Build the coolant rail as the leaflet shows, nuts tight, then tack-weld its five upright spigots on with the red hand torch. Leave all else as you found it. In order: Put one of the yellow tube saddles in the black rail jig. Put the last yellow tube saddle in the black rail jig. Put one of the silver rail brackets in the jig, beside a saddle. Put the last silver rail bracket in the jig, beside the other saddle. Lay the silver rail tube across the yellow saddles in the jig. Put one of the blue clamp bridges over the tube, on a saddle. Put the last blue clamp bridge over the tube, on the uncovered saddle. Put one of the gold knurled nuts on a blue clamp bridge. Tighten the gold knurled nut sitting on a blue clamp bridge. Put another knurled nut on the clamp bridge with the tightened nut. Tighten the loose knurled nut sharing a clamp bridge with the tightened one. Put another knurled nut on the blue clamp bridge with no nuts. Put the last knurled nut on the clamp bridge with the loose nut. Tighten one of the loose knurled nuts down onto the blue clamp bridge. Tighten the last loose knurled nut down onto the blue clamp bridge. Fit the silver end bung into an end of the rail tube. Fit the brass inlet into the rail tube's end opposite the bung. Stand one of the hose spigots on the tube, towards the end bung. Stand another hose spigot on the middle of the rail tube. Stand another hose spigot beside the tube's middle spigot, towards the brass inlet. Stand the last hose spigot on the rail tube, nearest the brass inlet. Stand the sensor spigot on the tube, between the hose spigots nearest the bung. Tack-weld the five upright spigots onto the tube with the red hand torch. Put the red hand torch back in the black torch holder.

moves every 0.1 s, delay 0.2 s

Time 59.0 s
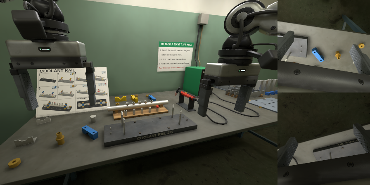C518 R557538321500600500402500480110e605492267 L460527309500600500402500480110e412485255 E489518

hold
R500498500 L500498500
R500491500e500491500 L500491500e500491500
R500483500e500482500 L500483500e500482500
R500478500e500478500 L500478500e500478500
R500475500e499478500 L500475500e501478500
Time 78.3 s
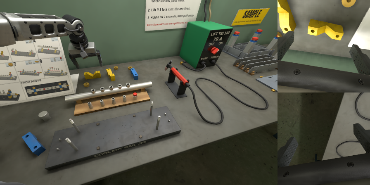C542 R601549288507600507433500575110e628516223 L433581391493596528402500478110e411517309 E514542

L500502501
hold
hold
L500507502
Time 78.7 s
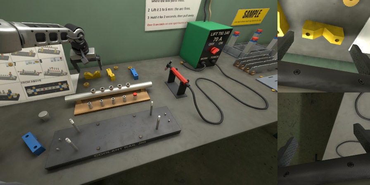C542 R601549288507600507433500575110e629516223 L431587392493596529402500478110e411520310 E514542

L500514504
L500520505500499500500
L500522504
L500520503
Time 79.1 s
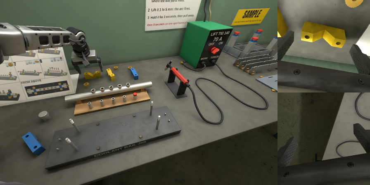C542 R601549288507600507433500575110e629516223 L431590393493596529402500478110e412522311 E514542

L500515503
L500508501
L500502500
hold
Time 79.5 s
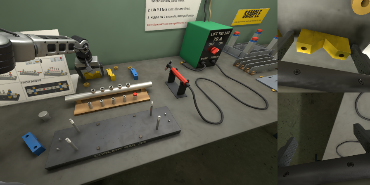C542 R601549288507600507433500575110e629516223 L431599395493596529403500477110e415526312 E514542

L500500500500500500460
L500500500500500500460
L500500500500500500460
L500500500500500500460
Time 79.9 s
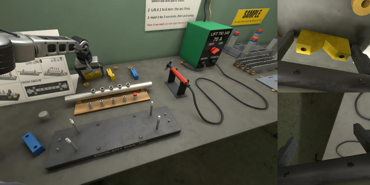C542 R601549288507600507433500575110e629516223 L431599395493596529403500477095e415527313 E514542

L500500500500500500490
L500500500500500500490
L500500500500500500490
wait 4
L500491500
L501479500
L502464498500499500500
L505454495500497500500
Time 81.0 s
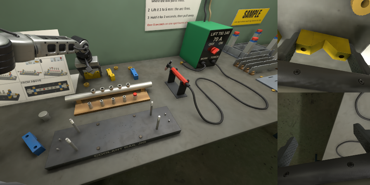C542 R601549288507600507433500575110e629516223 L431599395493596529403500477088e415526312 E514542

L512449487500493500500e496470492
L520451479500488500500
L529460470500483500500
L536472463499479500500
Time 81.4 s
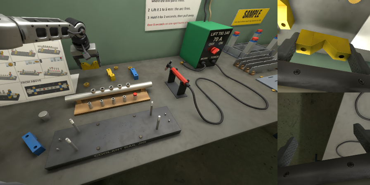C542 R601549288507600506433500575110e629516223 L434579392492595528404500472088e413516310 E514542

L540484459499477500500
L542493457500476500500
L542499456500475500500e517484502
L543500455499475500500e522484503
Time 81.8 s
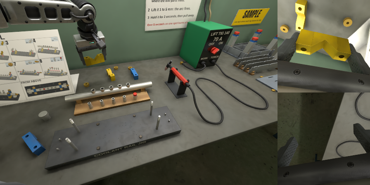C542 R601549288507600506433500575110e628516223 L449566377483595525417500444088e413506307 E514542

L543500455499475499500e526486504
L544501455500475499500
L544501454500475500500
L544500454499475500500
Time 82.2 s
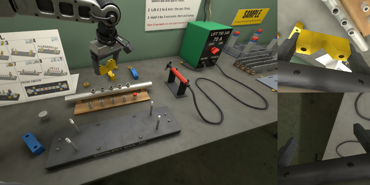C542 R601549288507600506433500575110e628516223 L468565357476595517444500417088e422499308 E514542

L544500455499475500500
L543501455499476500500e538490501
L544500455500476499500e538490498
L544500455500475499500e538493496
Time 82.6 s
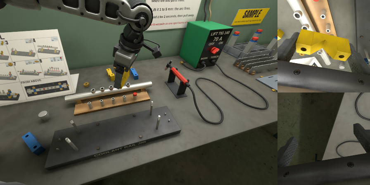C542 R601549288507600506433500575110e628516223 L484565340471595508474500403088e437495310 E514542

L540501459500477500500
L535502465500481500500
L524507477499487499500
L511512489499493499500
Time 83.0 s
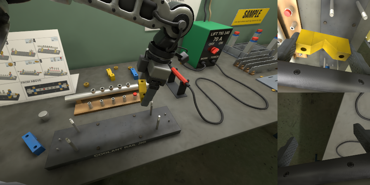C542 R601549288507600506433500575110e628516223 L505565318470595496515501401088e454491308 E514543

L503509496
hold
hold
hold
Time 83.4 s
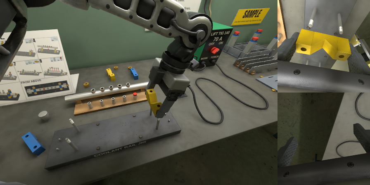C542 R601549288507600506433500575110e629516223 L512569311472595491528500404088e460493308 E514543

hold
L502501501
L503503501
L504505501
L504505501
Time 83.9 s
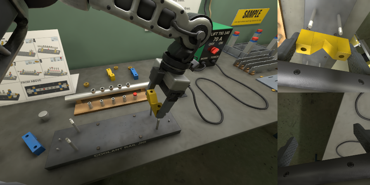C542 R601549288507600507433500575110e629516223 L513570311472596492528500404088e460493308 E514542

L503504501
L502504501
L502504500
L501504500
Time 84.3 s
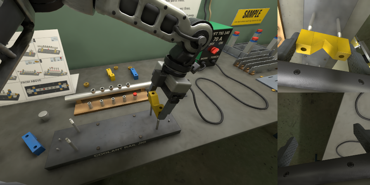C542 R601549288507600507433500575110e628516223 L514572312472596492528500404088e462494309 E514542

L500504500
L500504500
L501504500
L501504500
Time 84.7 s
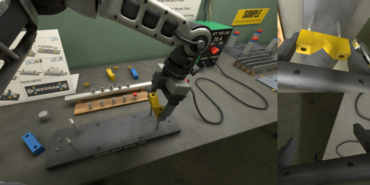C542 R601549288507600507433500575110e629516223 L514574312472596492528500404088e463495309 E514542

hold
hold
hold
L500506500
L501512500
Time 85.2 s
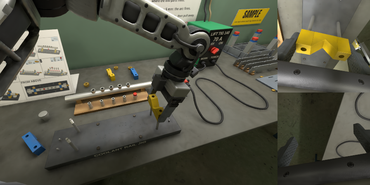C542 R601549288507600507433500575110e629516223 L514575312471595492528500404088e463496310 E514542

L501516500
L500519500
L500527500
L500533500
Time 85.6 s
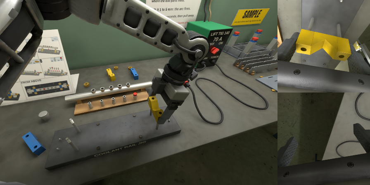C542 R601549288507600507433500575110e629516224 L515578312471595493528502404088e464497310 E514543

L501519500e505507502
L501513500e505504501
L500510500
L500508500
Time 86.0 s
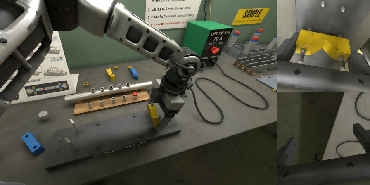C542 R601549288507600506433500575110e629516223 L514588312472596491528500404088e466502312 E514543

L500505500
L500504500
hold
hold
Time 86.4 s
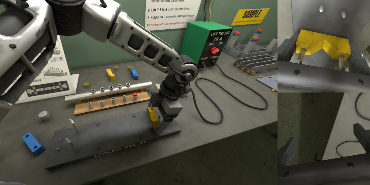C542 R601549288507600507433500575110e629516223 L514592312472596492528500404088e467504313 E514542

hold
L500500500501500500511
hold
L500500500500500500500
hold
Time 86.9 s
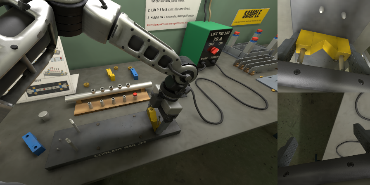C542 R601549288507600507433500575110e629516223 L514593312472596492528500404088e467505313 E514542

hold
hold
L502491501500500500511
L503479501
L503465501
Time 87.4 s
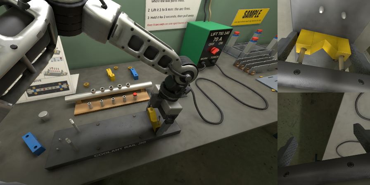C542 R601549288507600507433500575110e629516223 L514592312472596492528500404100e467504313 E514542

L502454501
L500445502
L497442505500500499500e486474487
L488449516502499496500
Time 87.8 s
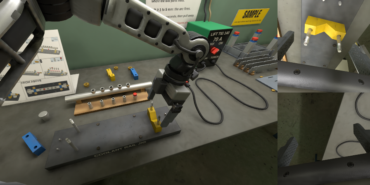C542 R601550288507600507433500575110e628516223 L516575312472596492528500404110e464498310 E514542

L478461529503498492500
L470479541504497489500
L466493547505496487500
L464500549506496487500
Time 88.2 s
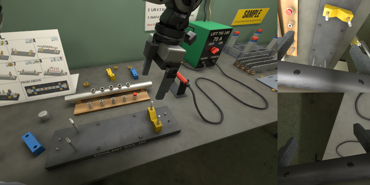C542 R601549288507600507433500575110e628516223 L509554322481598495530501405110e453488306 E514542

L464501549506496487500
L465500549506496486500e459513498
L465500550506496486500
L464500550506496487500
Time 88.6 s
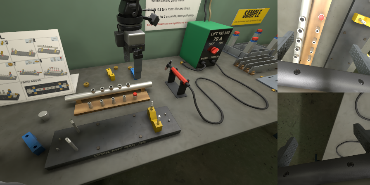C542 R601549288507600507433500575110e629516223 L493554344502600503536502407110e431493307 E514543

L464500549506496487500
L465499549506496487500
L465499549506496486500
L464501549506496486500
